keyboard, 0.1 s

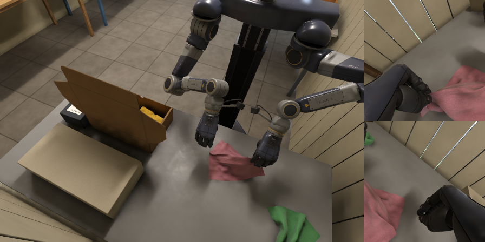R 140 737 418, 3 99 -12, -32 -10 -94, 0, tips 14 46 123, 22 52 126, 4 49 125, -13 51 122, -27 53 109. L 316 737 347, -10 99 -6, 42 9 90, 0, tips 16 -38 124, 21 -51 126, 4 -52 125, -12 -47 121, -27 -49 110. Base. Camera 1642, 3 81 59, 100 -4 0

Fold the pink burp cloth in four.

R> r9 s1 L> a1 r9 s3
